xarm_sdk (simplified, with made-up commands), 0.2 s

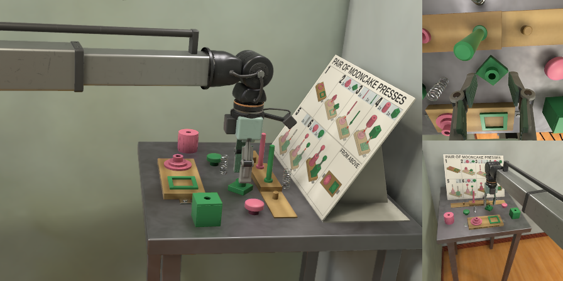R 942 153 46, 0 0 -100, -1 -100 0, 48. Camera 664 -943 512, 17 93 -33, 98 -16 7
arm.set_servo_cartesian([942.3, 153.5, 45.7, -179.9, 0.1, -0.4])
arm.set_gripper_position(425)

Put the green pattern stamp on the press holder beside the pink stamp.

arm.set_servo_cartesian([942.1, 153.9, 32.1, -180.0, 0.1, -0.4])
